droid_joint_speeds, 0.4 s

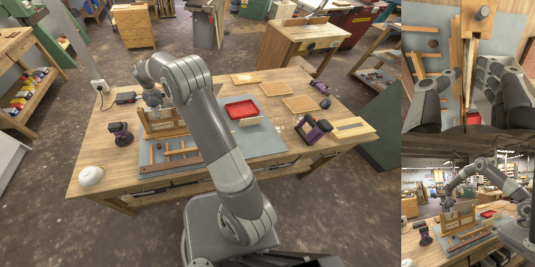R joints -24 42 1 77 -21 65 8, 684 271 207, 11 0 -99, 99 2 11, 31, tips 0 -28 176, 30 26 178, 0 26 178, -30 26 178. Torso joints 866. Base. Head -11 53. Camera 13 143 846, 59 -11 -80, -19 -98 0

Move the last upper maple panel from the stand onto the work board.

[0.00, 0.00, 0.00, 0.00, 0.00, 0.00, 0.00, 0.90, 0.000, 0.015, 0.000, 0.000, -0.019, 0.000, 0.000, -0.016, 0.000, 0.000, -0.019, 0.000, 0.000, 0.000, 0.000, 0.000, 0.00, 0.00]
